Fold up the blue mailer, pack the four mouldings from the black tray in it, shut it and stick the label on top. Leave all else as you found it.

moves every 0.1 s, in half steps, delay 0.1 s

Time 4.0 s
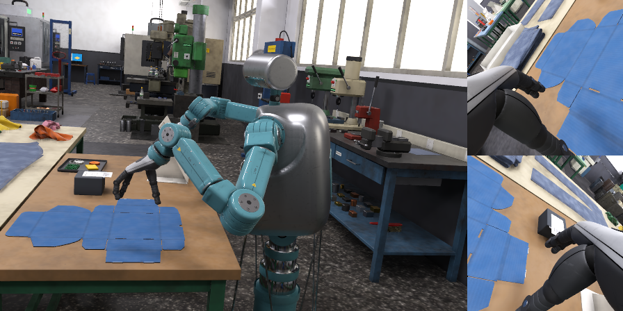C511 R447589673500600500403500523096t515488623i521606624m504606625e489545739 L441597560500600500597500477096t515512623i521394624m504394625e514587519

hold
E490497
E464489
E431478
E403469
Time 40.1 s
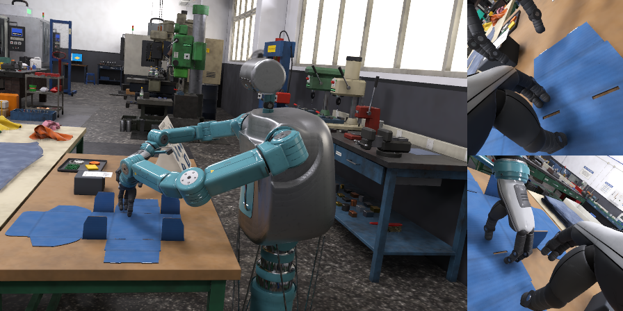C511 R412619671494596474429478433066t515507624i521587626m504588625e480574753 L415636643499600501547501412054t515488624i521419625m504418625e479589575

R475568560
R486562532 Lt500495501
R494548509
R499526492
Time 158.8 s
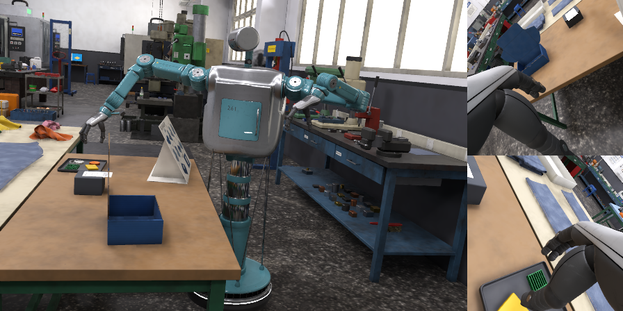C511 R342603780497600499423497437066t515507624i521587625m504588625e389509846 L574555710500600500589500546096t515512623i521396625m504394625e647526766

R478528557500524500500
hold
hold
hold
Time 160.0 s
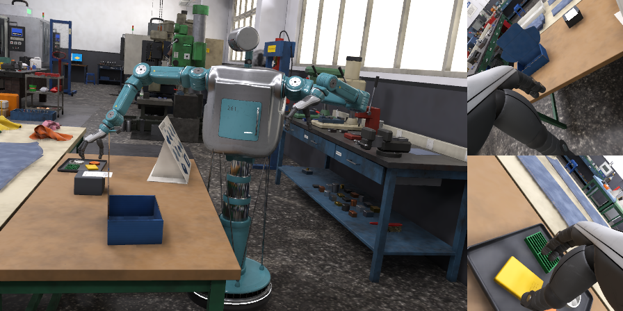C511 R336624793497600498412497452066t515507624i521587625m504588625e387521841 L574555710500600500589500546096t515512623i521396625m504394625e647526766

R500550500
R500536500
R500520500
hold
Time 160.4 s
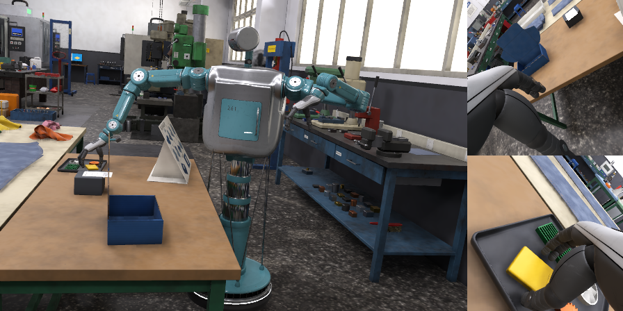C511 R337636793497600498412496452066t515507624i521587625m504588625e386527833 L574555710500600500589500546096t515512623i521396625m504394625e647526766

hold
Rt500504500i500497500m500497500
Rt500509500i500491500m500492500
Rt500513500i500488500m500488500
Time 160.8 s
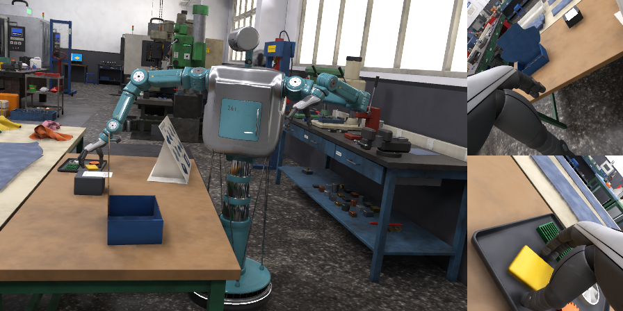C511 R337636793497600498412497452064t515507624i521586625m504586625e385528832 L574555710500600500589500546096t515512623i521396625m504394625e647526766

R500502500t500513500i500488500m500488500
Rt500513500i500495500m500495500
Rt500507500m500498500
Ri500497499m500499499
Rt501514499i500492499m500496499
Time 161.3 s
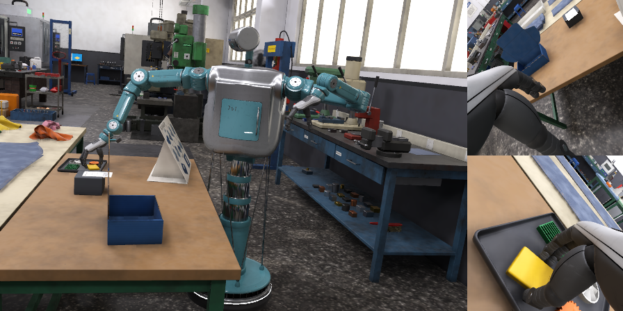C511 R337636793497600499412497452048t515511625i521575625m504575626e386528833 L574555710500600500589500546096t515512623i521396625m504394625e647526766

Rt501520497i500489498m500494498
Ri500491498m500495499
Rt501522497i500489498m500494499
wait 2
R498476500
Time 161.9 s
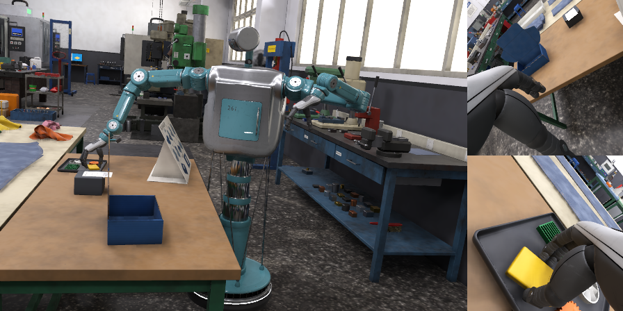C511 R337636793497600499412497452045t515512624i522572625m504573625e385528833 L574555710500600500589500546096t515512623i521396625m504394625e647526766

R498446500
R498418498
R500404500
R500400500
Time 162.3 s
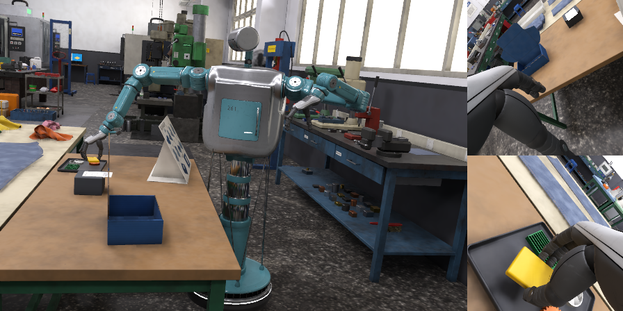C511 R337623793497600498412496452045t515513625i522572625m504573625e386522840 L574555710500600500589500546096t515512623i521396625m504394625e647526766

R500408500
R500442498
R500478498
hold
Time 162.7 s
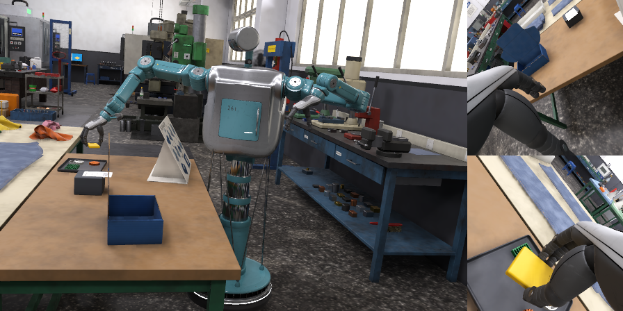C511 R337608793496600498412496452045t515513625i522572625m504573625e390511849 L574555710500600500589500546096t515512623i521396625m504394625e647526766

hold
hold
B505502500
B513505500
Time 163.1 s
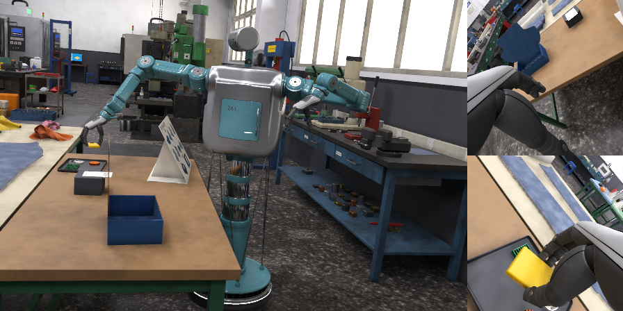C511 R337608792497600498412496452045t515513625i522572625m504573625e390511849 L574555710500600500589500546096t515512623i521396625m504394625e647526766

B522509500
B531512500
B539515500
B546518500
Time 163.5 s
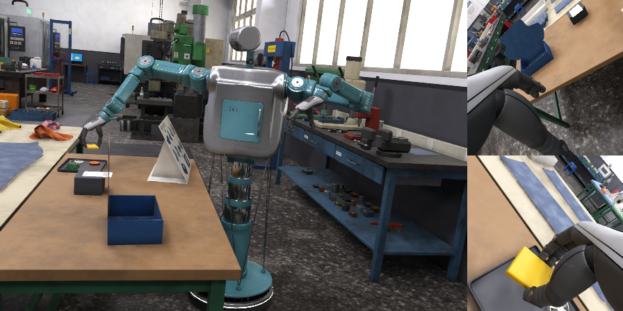C511 R338608781497600498412496452045t515513625i522572625m504573625e391511839 L576555699500600499589500546096t515512623i521396625m504394625e648526757

B552520500
B556522500
B560523499
B562524499
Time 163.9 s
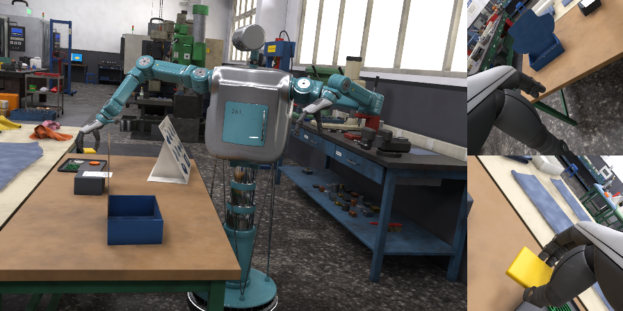C511 R342608756497600498412496452045t515513625i522572625m504573625e395511816 L579555674500600500589500546096t515512623i521396625m504394625e652526733

R500500500 B563524500
B563524500
B561524500
B558523500
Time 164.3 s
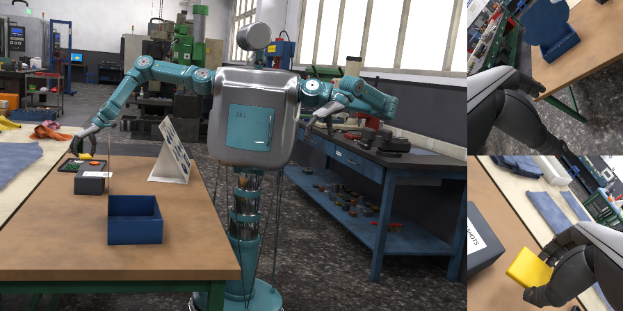C511 R347608727497600498412496452045t515513625i522572625m504573625e399511787 L584555644500600500589500546096t515512623i521396625m504394625e656526703

B553521500
B548519500
B542516500
B534513500
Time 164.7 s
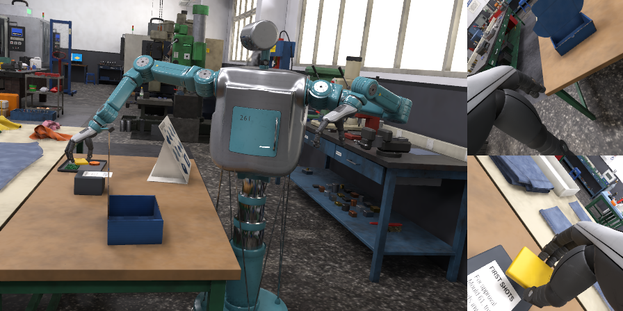C511 R351608703497600499412496452045t515513625i522572625m504573625e403511762 L588555620500600500589500546096t515512623i521396625m504394625e660526678

B526510500
B517507500
B508503500
hold
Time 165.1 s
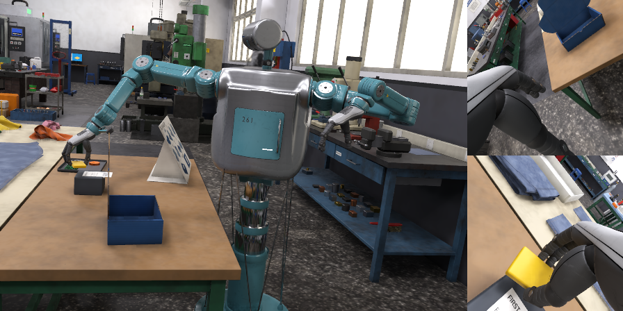C511 R352608692497600499412496452045t515513625i522572625m504573625e405511749 L589555609500600500589500546096t515512623i521396625m504394625e662526665

hold
hold
hold
R544500485500492500500
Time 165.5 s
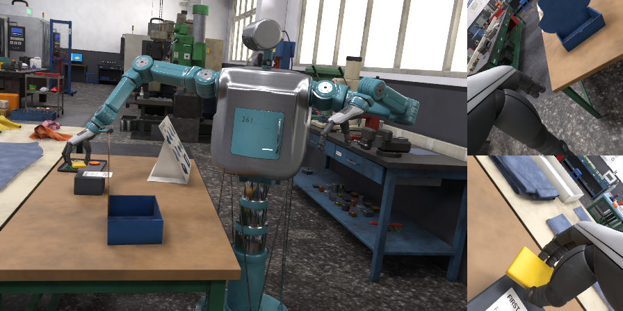C511 R352608692497600498412496452045t515513625i522572625m504573625e405511748 L589555609500600500589500546096t515512623i521396625m504394625e662526665

R587502473500484500500
R605502467500480500500
R605502465500480500500
R605504465500480500500
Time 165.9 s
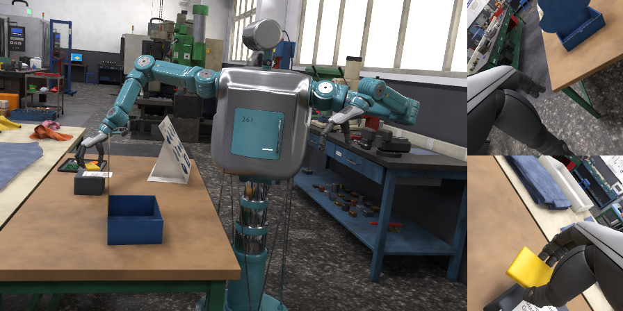C511 R369608686497600498418496443045t515513625i522572625m504573625e407511751 L589555609500600500589500546096t515512623i521396625m504394625e662526665

R605504466500480498500
R605504466500480498500
R603504464500480500500
R595504454500480500500
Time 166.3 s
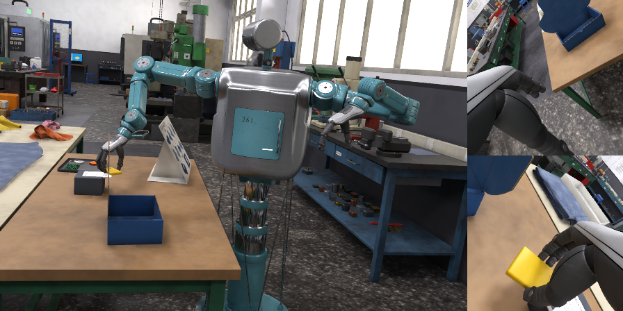C511 R392609679497600498427496431045t515513625i522572625m504573625e406512751 L589555609500600500589500546096t515512623i521396625m504394625e662526665

R581502445500480498500
R569502433500480498500
R559502422500480498500
R545502409500480500500t502521496i499488497
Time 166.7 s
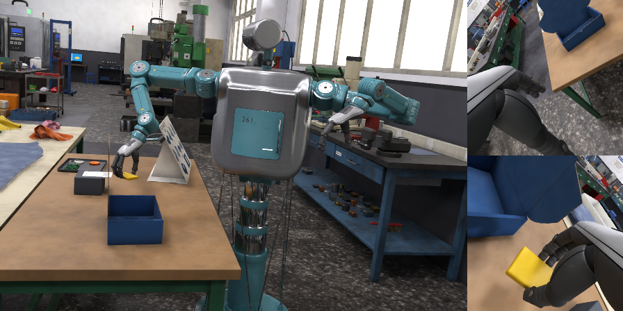C511 R409609666497600497438496421045t515513625i522572625m504573625e403517743 L589555609500600500589500546096t515512623i521396625m504394625e662526665

R533502401498480500500
R530502396498480500500
R528500393500480500500
R526500393500480500500e502528413
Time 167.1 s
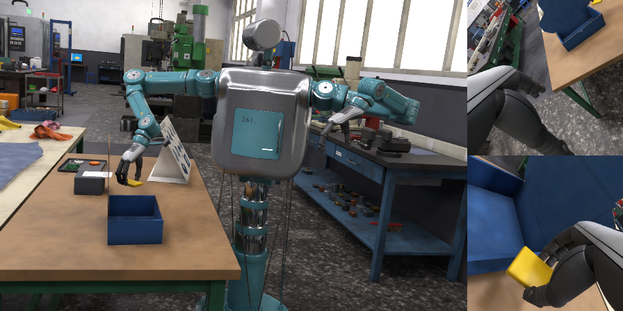C511 R416610645498600497451496413044t515513624i521573625m504573625e400526728 L589555609500600500589500546096t515512623i521396625m504394625e662526665

R526500393500480500500e505522415
R524500393498480500500e511520415
R526502393498480500500
R524504393498480500500
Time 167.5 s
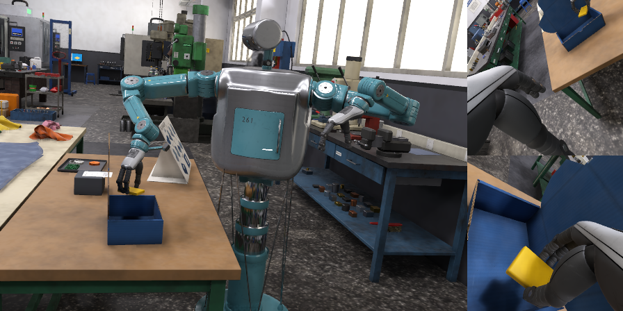C511 R422610622499600497464497407044t516513624i521573625m504573625e402532709 L589555609500600500589500546096t515512623i521396625m504394625e662526665

R521510396500480500500
R514522401500482500500
R509536408498482500500
R502554429498486502500
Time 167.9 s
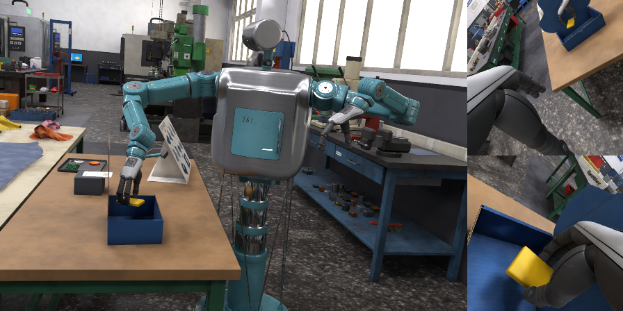C511 R426614600500600497478497403044t516513624i521573625m504573625e408536691 L589555609500600500589500546096t515512623i521396625m504394625e662526665

R498568453498490502500
R497578477
R497578493e533538476
R498566502
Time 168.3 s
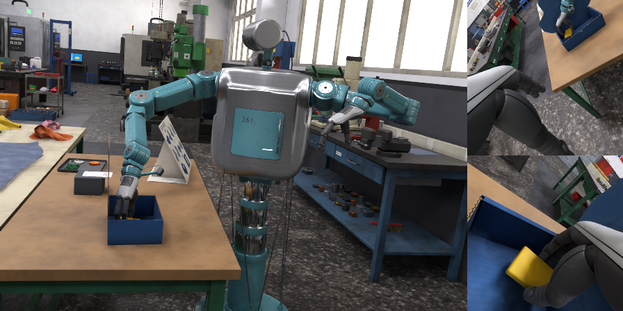C511 R426628591500600496484496401044t516513624i521573625m504573625e417543679 L589555609500600500589500546096t515512623i521396625m504394625e662526665

R499546504
R500524502500500500500
hold
R498500500
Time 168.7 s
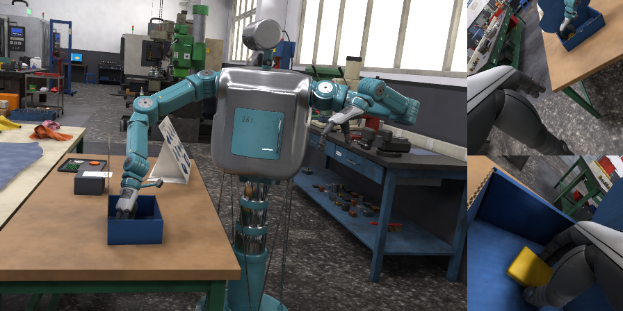C511 R426636591500600496484496401044t516513624i521573625m504573625e421548677 L589555609500600500589500546096t515512623i521396625m504394625e662526665

hold
Rt500515498i499491498m501495499
Rt500505500i500497500m500498500
Rt500499500i500501500m500501500
Rt500499500i500501500m500501500
Rt500499500i500502500m500502500
Rt500498500i500502500m500502500
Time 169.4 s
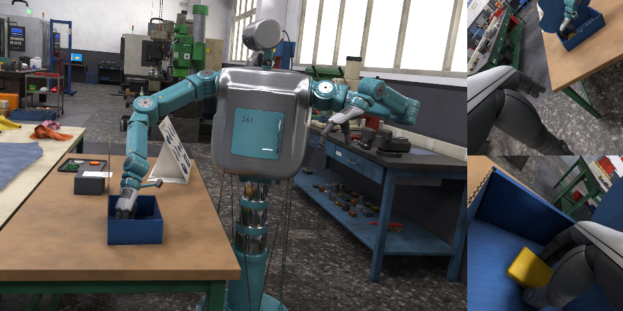C511 R426636591500600496484496401048t515511624i521574626m504575626e421548677 L589555609500600500589500546096t515512623i521396625m504394625e662526665

Rt500495500i500507500m500507500
Ri500508500m500508500
Rt500499500
Rt500502500m500503499
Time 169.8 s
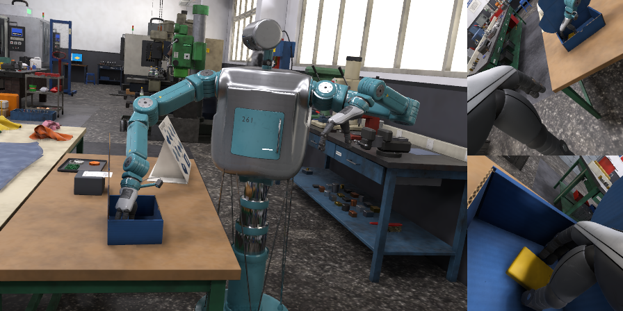C511 R426636591500600496484496401058t515507624i521581626m504581626e421548677 L589555609500600500589500546096t515512623i521396625m504394625e662526665

R500494500
R500454500
R500412502
R500396508500502500500
